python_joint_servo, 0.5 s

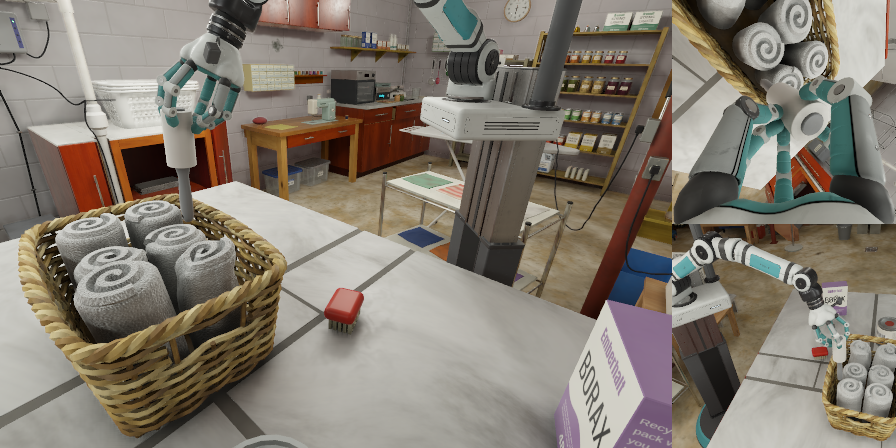R joints -35 51 55 -9 47 83, 747 440 363, 43 16 -89, 67 -72 20, 37, tips 0 -15 144, 41 -15 145, 28 39 146, -11 14 144, -8 -2 140. Torso joints 986. Camera 537 1071 467, -7 -90 -43, -100 7 2
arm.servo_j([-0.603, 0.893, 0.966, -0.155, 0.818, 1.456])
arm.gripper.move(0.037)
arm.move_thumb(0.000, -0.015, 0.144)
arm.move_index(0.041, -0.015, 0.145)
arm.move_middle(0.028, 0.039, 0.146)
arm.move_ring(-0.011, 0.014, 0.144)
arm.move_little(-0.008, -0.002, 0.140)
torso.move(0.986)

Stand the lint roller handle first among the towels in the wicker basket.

arm.servo_j([-0.597, 1.037, 0.883, -0.142, 0.794, 1.441])
arm.gripper.move(0.022)
arm.move_thumb(0.001, -0.011, 0.142)
arm.move_index(0.026, 0.000, 0.139)
arm.move_middle(0.019, 0.017, 0.139)
arm.move_ring(0.001, 0.011, 0.139)
arm.move_little(-0.006, -0.002, 0.139)
